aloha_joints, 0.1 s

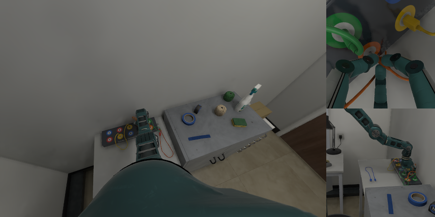R joints -2 36 38 0 -74 -28, 633 67 78, 56 32 -77, 66 39 64, 6, tips 0 -13 154, 9 5 153, -10 6 153. Torso joints 825. Base. Camera 102 -17 912, 59 -14 -79, -23 -97 0
[-0.043, 0.628, 0.671, -0.005, -1.296, -0.487, 0.04, 0.000, -0.013, 0.154, 0.009, 0.005, 0.153, -0.010, 0.006, 0.153, 0.825, 0.000, 0.000, 0.000]

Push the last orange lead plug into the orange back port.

[-0.042, 0.628, 0.665, -0.006, -1.291, -0.487, 0.16, 0.000, -0.006, 0.151, -0.024, -0.014, 0.124, 0.023, -0.014, 0.125, 0.825, 0.000, 0.000, 0.000]
